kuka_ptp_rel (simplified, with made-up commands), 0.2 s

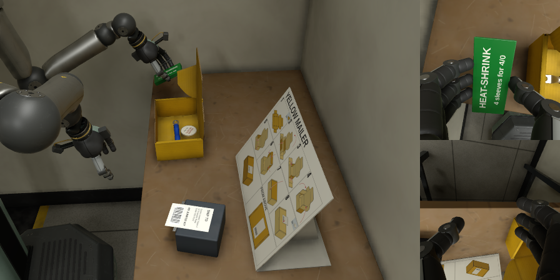R joints 96 47 -123 138 -53 -31 76, 379 -153 132, 25 19 -95, -10 98 18, 70, tips 0 -45 145, 23 43 146, 0 43 146, -23 43 147. L joints 8 -4 16 111 -29 -86 99, 591 285 132, 52 3 -85, -4 -100 -6, 45, tips 0 33 145, 23 -29 147, 0 -29 146, -23 -30 146. Torso joints 817. Base. Camera 527 -1034 942, 12 74 -66, 98 -18 -2

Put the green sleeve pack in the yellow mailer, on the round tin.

R: PTP_REL {A1 0.06, A2 -0.05, A3 -0.05, A4 0.50, A5 -0.19, A6 -0.43, A7 0.47}
R: GRIP(69.7)
L: PTP_REL {A1 -0.26, A2 -0.36, A3 0.33, A4 0.60, A5 -0.16, A6 -0.14, A7 -0.25}
L: GRIP(30.1)
SET_base({forward 0.2, left -0.2, turn_left 0.06})
